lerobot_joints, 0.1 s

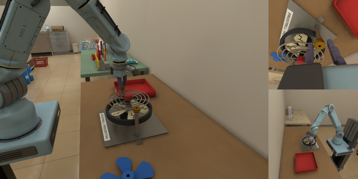R joints 28 32 45 116 -46 52 -115, 500 41 141, 0 0 -100, 68 73 0, 35. Torso joints 521. Base. Camera 356 -621 429, 28 87 -41, 95 -31 -2
{"j1.pos": 28.2, "j2.pos": 32.4, "j3.pos": 44.8, "j4.pos": 115.8, "j5.pos": -46.1, "j6.pos": 52.1, "j7.pos": -114.5, "grip.pos": 49, "t1.pos": 521.0, "forward.pos": 0.0, "left.pos": 0.0, "turn_left.pos": 0.0}

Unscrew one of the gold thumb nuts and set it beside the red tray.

{"j1.pos": 23.6, "j2.pos": 30.0, "j3.pos": 38.9, "j4.pos": 116.7, "j5.pos": -40.6, "j6.pos": 49.5, "j7.pos": -91.3, "grip.pos": 49, "t1.pos": 521.0, "forward.pos": 0.0, "left.pos": -0.1, "turn_left.pos": 0.0}
